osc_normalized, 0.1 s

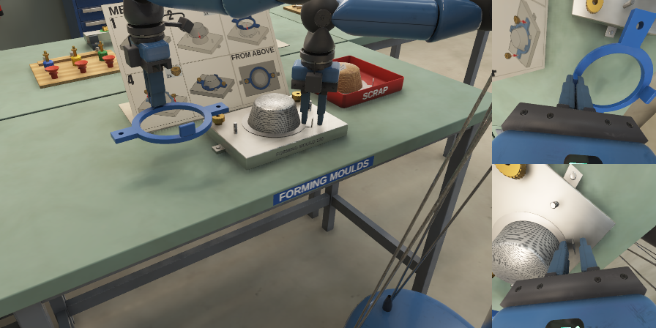R 387 -41 51, 0 0 -100, -96 -28 0, 24. L 652 159 121, 0 0 -100, -88 48 0, 7. Base. Camera 87 752 478, 43 -72 -55, -86 -50 -2

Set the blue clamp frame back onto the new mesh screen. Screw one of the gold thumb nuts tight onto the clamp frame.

[0.004, -0.018, 0.092, 0.001, 0.001, 0.028, 0.50, -0.043, -0.067, -0.003, 0.000, 0.000, 0.000, 1.00, 0.000, 0.000, 0.000]
